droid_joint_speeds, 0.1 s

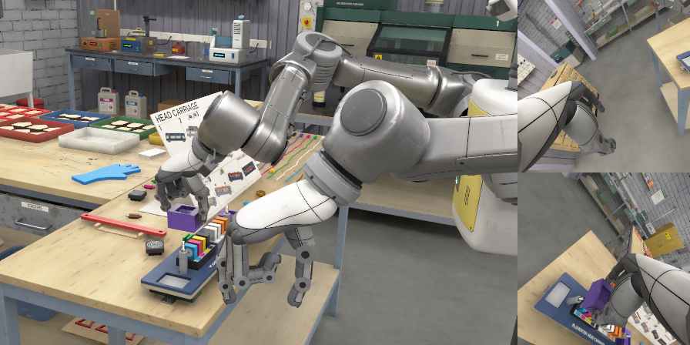R joints 107 8 -93 80 74 -90 98, 650 153 156, -6 -26 -96, 98 -18 -1, 34, tips 13 15 134, 15 81 135, 7 49 67, -11 47 60. L joints 74 128 -79 141 73 -49 58, 433 511 229, 0 0 -100, -97 -24 0, 37, tips 13 -14 134, 16 -88 136, 7 -47 80, -11 -43 71. Torso joints 688. Base. Camera 348 1042 551, 17 -93 -31, -98 -20 5

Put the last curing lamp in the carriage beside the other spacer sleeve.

[-0.22, -0.47, -0.23, -0.58, -0.10, 0.22, -0.01, 0.82, 0.000, 0.000, 0.000, 0.000, 0.000, 0.000, 0.000, 0.000, 0.000, 0.000, 0.000, 0.000, 0.00, -0.02, 0.01, 0.01, -0.01, -0.02, 0.03, 0.64, 0.000, 0.000, 0.000, 0.000, 0.000, 0.000, 0.000, 0.000, 0.000, 0.000, 0.000, 0.000, 0.002, 0.000, 0.000, 0.00]
